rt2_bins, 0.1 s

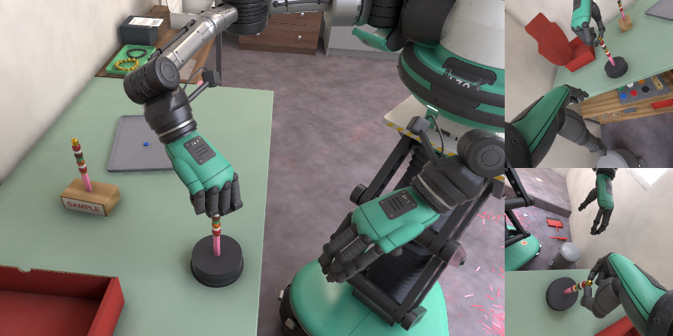R 547 -162 156, 0 0 -100, -11 99 0, 3, tips 17 33 107, 18 59 108, 6 43 74, -10 40 66, -21 39 59. L 437 52 147, 1 -1 -100, -86 51 -1, 96, tips 15 12 123, 21 -106 124, 4 -106 125, -13 -107 122, -28 -104 102. Camera 829 191 617, -55 -54 -64, -72 69 5

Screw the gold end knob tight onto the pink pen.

0 128 128 128 128 128 128 255 128 130 128 128 127 128 128 128 128 128 128 128 129 128 127 128 128 128 128 128 128 0 128 128 128 128 128 128 128 128 128 128 128 128 128 128 128
